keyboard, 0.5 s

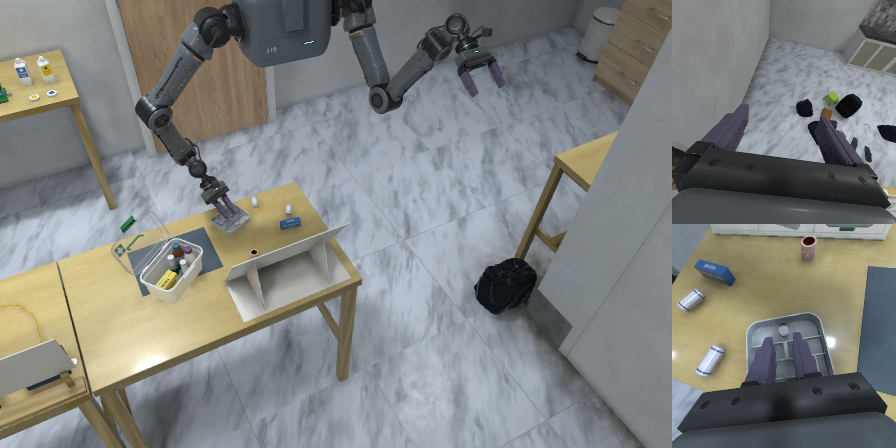R -363 1617 1505, 56 71 -43, -62 1 -78, 26. L 487 963 1437, 42 50 -76, -87 0 -49, 94. Base. Camera 2465, 2 74 67, 100 -3 0

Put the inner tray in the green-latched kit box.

R> d2 f8 s1 k1
